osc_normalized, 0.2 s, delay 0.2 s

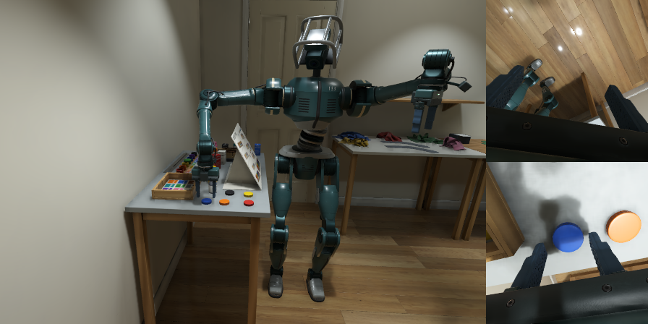R 396 -488 817, 1 0 -100, -3 100 0, 57. L 533 270 1161, 0 1 -100, 71 -71 0, 110. Base. Camera 1455 -254 1299, -95 -7 -29, -8 100 2

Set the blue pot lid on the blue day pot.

[0.000, -0.001, -0.039, 0.000, 0.000, 0.000, 0.29, 0.000, 0.000, 0.000, 0.000, 0.000, 0.000, -1.00, 0.000, 0.000, 0.000]
